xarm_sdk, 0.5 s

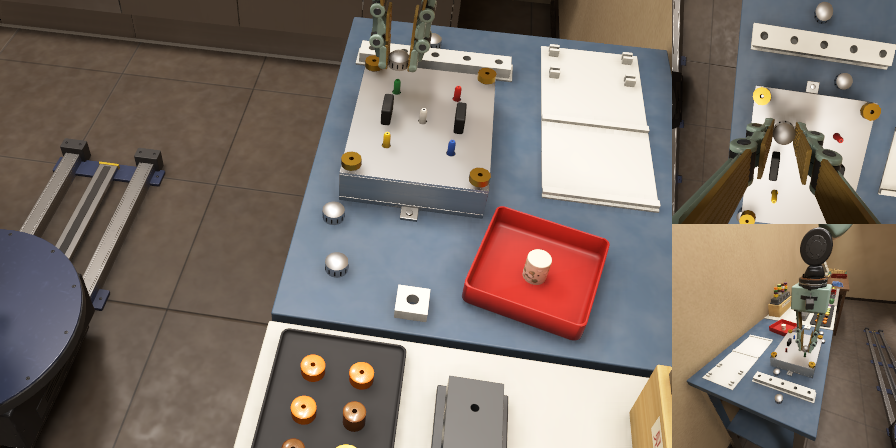R 856 134 118, 0 1 -100, 100 0 0, 29. Camera 916 -806 782, -10 66 -74, 99 17 1
arm.set_servo_cartesian([856.4, 134.2, 117.8, -179.9, -0.8, 90.0])
arm.set_gripper_position(138)

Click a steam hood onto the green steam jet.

arm.set_servo_cartesian([857.2, 125.2, 105.4, -179.9, -0.1, 90.0])
arm.set_gripper_position(3)
